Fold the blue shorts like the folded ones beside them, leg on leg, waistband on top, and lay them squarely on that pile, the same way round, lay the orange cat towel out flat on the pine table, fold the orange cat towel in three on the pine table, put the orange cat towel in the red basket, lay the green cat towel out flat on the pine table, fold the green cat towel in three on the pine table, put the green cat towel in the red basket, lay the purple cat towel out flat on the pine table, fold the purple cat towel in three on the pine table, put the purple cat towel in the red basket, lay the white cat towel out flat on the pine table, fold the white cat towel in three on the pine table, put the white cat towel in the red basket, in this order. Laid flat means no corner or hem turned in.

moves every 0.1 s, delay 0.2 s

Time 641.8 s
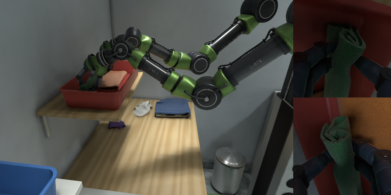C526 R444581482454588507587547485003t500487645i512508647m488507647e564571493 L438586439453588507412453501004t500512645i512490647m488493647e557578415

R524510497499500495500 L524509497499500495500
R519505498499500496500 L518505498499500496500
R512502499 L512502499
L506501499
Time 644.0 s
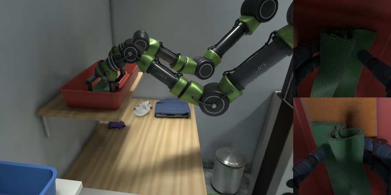C526 R456586481461592506591540485043t500470646i512530647m488530647e571578493 L450591438461592506408461501042t500530645i512471647m488471646e564584414

hold
R502499500
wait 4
R502499500 L502498500
hold
R502499501
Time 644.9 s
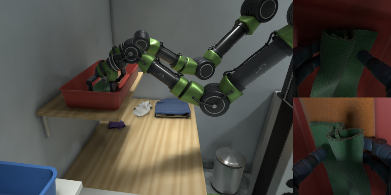C526 R457586481461592506591540485042t500470646i512529647m488530647e572578493 L451591438461592506408461501042t500530645i512471647m488471646e564584414

R502499501 L502499501
hold
hold
hold
hold
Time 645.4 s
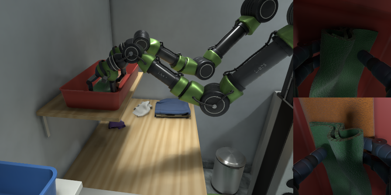C526 R457586481461592506591540485042t500470646i512529647m488530647e572578493 L451591438461592506408461501042t500530645i512471647m488471646e564584414

hold
hold
hold
hold
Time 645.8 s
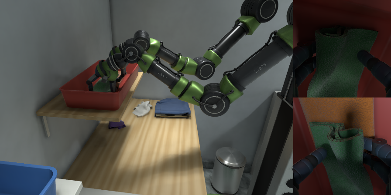C526 R457586481461592506591540485042t500470646i512529647m488530647e572578493 L451591438461592506408461501042t500530645i512471647m488471646e564584414

R502499500500500498500 L502499500500500499500
R504498500499500496500 L503499499500500497500
R505498499499500494500 L505498499499500494500
R507498499499500492500 L506498499499500492500
R508498499498500491500 L508498499499500491500
R508498499498500490500 L508498499499500491500
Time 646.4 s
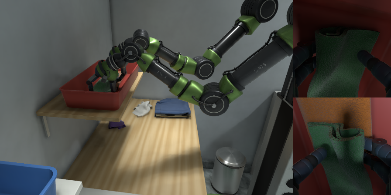C526 R458586481464593505592536485042t500470646i512529647m488529647e571577493 L452591438464593505407464501042t500530645i512471647m488471646e563583414

R509499499498500490500 L509498499498500490500
R509498499499500490500 L510498499498500490500
R510498499499500491500 L510498499498500491500
R509498499499500492500 L509499499499500492500
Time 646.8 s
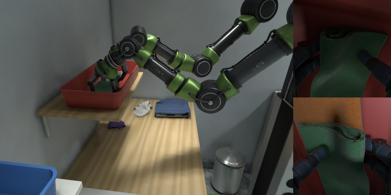C526 R460586480476597503596524484042t500470646i512529647m488529647e567573492 L454591437476597504403476502042t500530645i512471647m488471646e559580415

R507499499499500494500 L507498500499500494500
R506499500499500496500 L505498500500500496500
L504499500
L503500500500500499500
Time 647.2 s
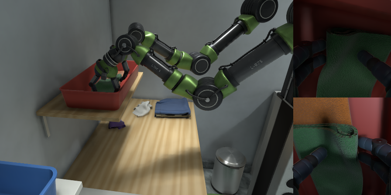C526 R463586480485599502598515484042t500470646i512529647m488529647e565571492 L457591437485599502401484502042t500530645i512471647m488471646e557578415

R502499500500500499500
hold
hold
R501499500
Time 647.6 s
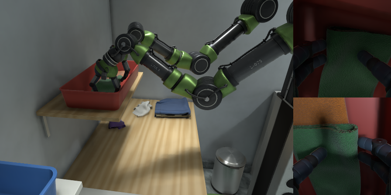C526 R464586480487599502598513484042t500470646i512529647m488529647e565571492 L457591437486599502401486502042t500530645i512471647m488471646e557578415

R502498500 L502498500
R504494500 L504493500499500499500
R505488501500500501500 L506486500
R505480503500500503500 L505476501500500502500
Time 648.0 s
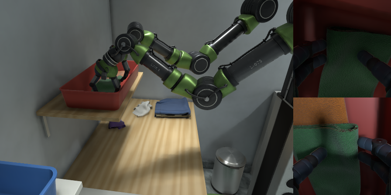C526 R464586480487599502598513484042t500470646i512529647m488529647e564571492 L458591437486599502401486502042t500530645i512471647m488471646e557578415

R505473505501500505500 L504469502500501504500
R504469506501500507500 L504464503501501507500
R505468506501500508500 L504462503501500508500
R506467506501500509500 L505462503501500509500
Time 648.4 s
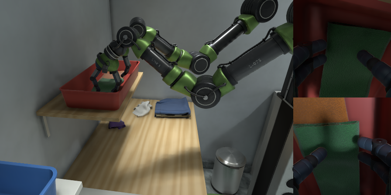C526 R465579481483599502597517484042t500470646i512529647m488529647e565571492 L459583437484599502401484503042t500530645i512471647m488471646e556577416

R508467505502500510500 L507462503502500510500
R510468504502500511500 L510464502502500511500
R515471504502500512500 L514466501502500512500
R522476503502500512500 L522471500502500512500
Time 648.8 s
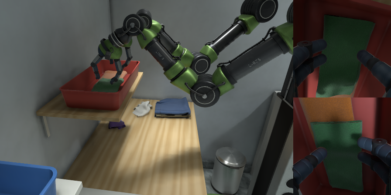C526 R466568483472596504595528484042t500470646i512529647m488529647e565572492 L460570438473596504404473502042t500530645i512471647m488471646e556576417

R528481502502500511500 L528476499501500511500
R531487500501500509500 L531483498501500509500
R530491500501500507500 L529488498501500507500
R524495500501500505500 L524493498501500505500
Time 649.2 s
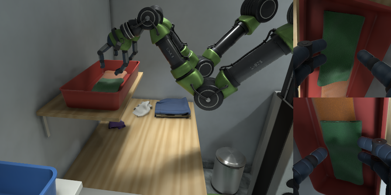C526 R473560484459591506590541485042t500470646i512529647m488529647e570577492 L466561438460591506409460502042t500530645i512471647m488471646e560580417

R517498500501500504500 L517496499501500504500
R510499500 L510498499
hold
hold
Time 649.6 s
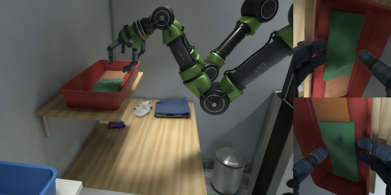C526 R480558484453588506587547486042t500470646i512529647m488529647e576582492 L474558438454588507411454501042t500530645i512471647m488471646e565584417

hold
R511501502500501500500t500503500i500496500m500496500 L510500499
R521504505t500509498i500494499m500494499 L521501498500499500500
R536509510499502501500t500503500i500497500m500497500 L535505496
